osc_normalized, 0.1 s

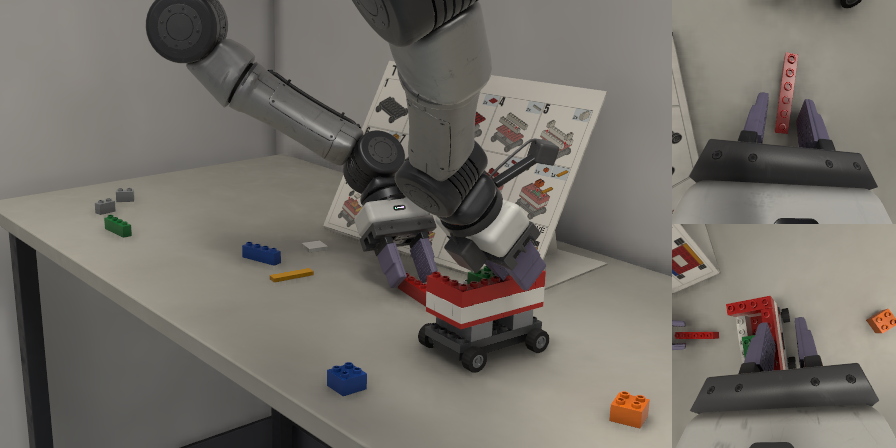R 370 -67 117, 46 50 -73, 72 -69 -1, 28. L 222 126 30, 42 -53 -74, -78 -62 0, 38. Base. Camera 404 -1137 488, -21 93 -29, 97 22 0

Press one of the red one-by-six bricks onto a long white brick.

[-0.003, -0.002, 0.037, 0.000, 0.000, 0.000, 0.40, 0.000, 0.000, 0.000, 0.000, 0.000, 0.000, 0.20, 0.000, 0.000, 0.000]
